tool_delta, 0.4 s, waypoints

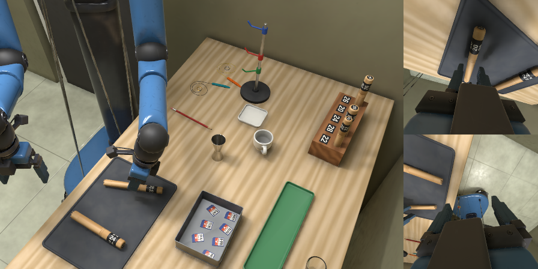R -463 845 535, 0 100 0, -100 0 -3, 94. L -194 944 586, -34 94 4, -15 -2 -99, 34. Base. Camera 1793, 0 78 63, 100 0 0

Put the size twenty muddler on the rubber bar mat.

R500500500 L478500449492525503500 B500500500
